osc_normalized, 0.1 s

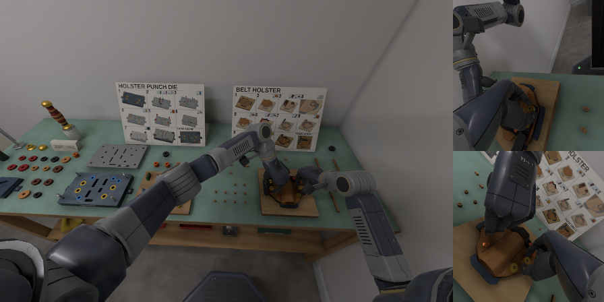R 466 -271 48, 0 1 -100, 96 28 0, 6, tips 14 31 125, 16 62 126, 7 44 66, -10 41 59, -22 40 54. L 455 -156 50, 0 0 -100, 68 74 0, 5, tips 17 -32 124, 16 -62 125, 7 -44 63, -10 -41 57, -22 -41 51. Base. Head 3 48. Camera 112 2 640, 67 4 -74, 5 -100 0

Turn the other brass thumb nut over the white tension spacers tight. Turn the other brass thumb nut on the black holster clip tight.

[-0.001, 0.001, -0.003, 0.003, 0.002, 0.273, 0.79, -0.002, -0.012, 0.000, 0.000, 0.011, 0.002, 0.000, 0.000, 0.000, 0.000, 0.000, 0.000, 0.000, 0.000, 0.000, -0.001, 0.001, -0.004, 0.004, -0.001, 0.276, 0.84, 0.000, 0.000, 0.000, 0.000, 0.000, 0.000, 0.000, 0.000, 0.000, 0.000, 0.000, 0.000, 0.000, 0.000, 0.000, 0.000, 0.000, 0.000, 0.000, 0.000]
